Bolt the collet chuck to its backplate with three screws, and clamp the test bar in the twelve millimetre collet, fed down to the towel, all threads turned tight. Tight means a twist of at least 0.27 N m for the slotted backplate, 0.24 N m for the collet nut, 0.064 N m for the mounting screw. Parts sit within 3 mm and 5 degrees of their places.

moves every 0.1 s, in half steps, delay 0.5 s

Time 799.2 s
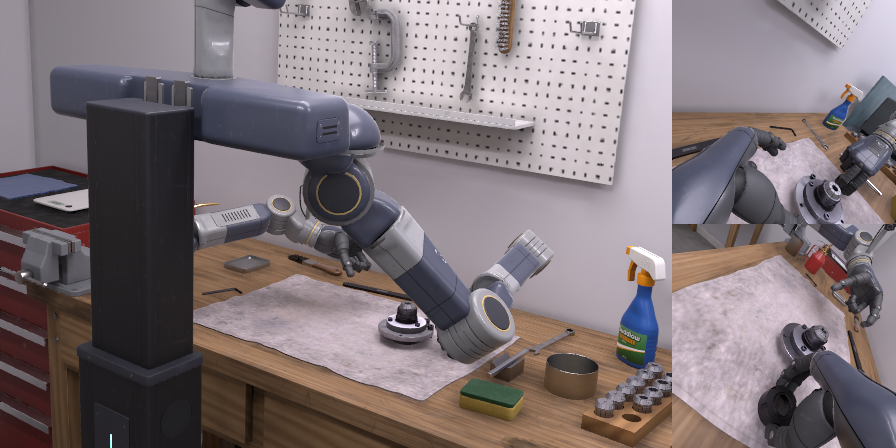C514 R567663643500600500419500559043t515518624i524575625m507576625r490541557l479540552e558622562 L524642690551547428418500442093t515507624i524399625m507399625r490460566l478461559e410632673

R443460547500444500500t503532490i498484496m501485495e516454586
R435476552500442500500t503529492i498485497m501486496e509446591
R433490553500446500500t503527493i498487497m500487496e496452592
R438500549500454500500t503525494i498488498m500488497e482468587
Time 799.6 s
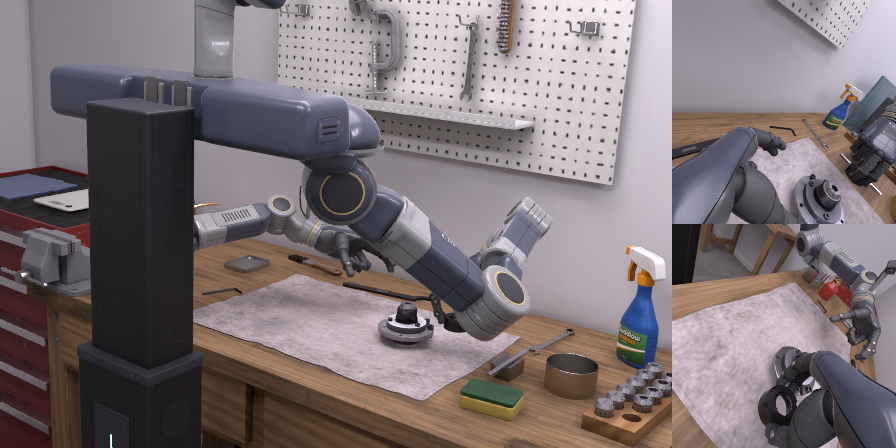C514 R564649646500600500407500536041t514519624i524574625m505575625r490542556l478541551e564615568 L524642690551547428418500442093t515507624i524399625m507399625r490460566l478461559e410631673

R450508537500464500500t502524494e477482570
R469510524500476500500t502523495i498488498m500489497
R485510510502488499500
R494508502
